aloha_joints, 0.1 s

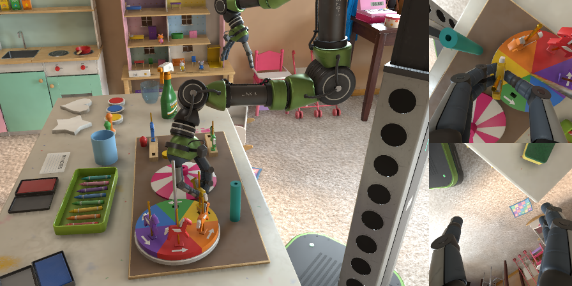R joints 2 49 28 -1 -116 -2, 650 -240 176, 2 0 -100, 100 0 2, 126, tips 0 -75 146, 12 74 147, -12 74 147. L joints 47 -14 106 -33 -73 -151, 214 490 113, -35 -5 -93, 17 98 -12, 6, tips 0 12 145, 12 -12 146, -12 -12 146. Torso joints 748. Base. Camera -336 1076 707, 56 -66 -50, -76 -65 0
[0.818, -0.241, 1.846, -0.573, -1.273, -2.629, 0.05, 0.000, 0.012, 0.145, 0.012, -0.012, 0.146, -0.012, -0.012, 0.146, 0.029, 0.863, 0.484, -0.022, -2.025, -0.032, 1.00, 0.000, -0.075, 0.146, 0.012, 0.074, 0.147, -0.012, 0.074, 0.147, 0.748, 0.000, 0.000, 0.000]

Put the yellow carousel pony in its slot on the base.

[0.817, -0.238, 1.824, -0.579, -1.263, -2.612, 0.00, 0.000, -0.008, 0.135, 0.012, 0.005, 0.139, -0.012, 0.004, 0.140, 0.029, 0.863, 0.485, -0.022, -2.025, -0.032, 1.00, 0.000, -0.075, 0.146, 0.012, 0.074, 0.147, -0.012, 0.074, 0.147, 0.748, 0.000, 0.000, 0.000]
